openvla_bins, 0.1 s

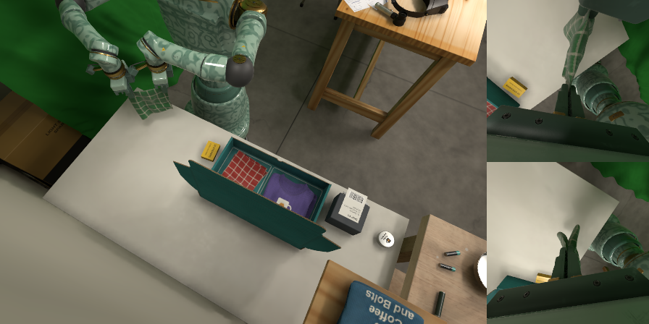R -426 -258 1052, 3 38 93, -18 -91 38, 2. L -302 -281 1063, -8 39 92, -20 -91 37, 3. Base. Camera 1864, 2 -39 -92

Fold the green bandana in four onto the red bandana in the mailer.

129 124 128 128 132 137 4 129 128 126 127 133 137 4 128 128 128
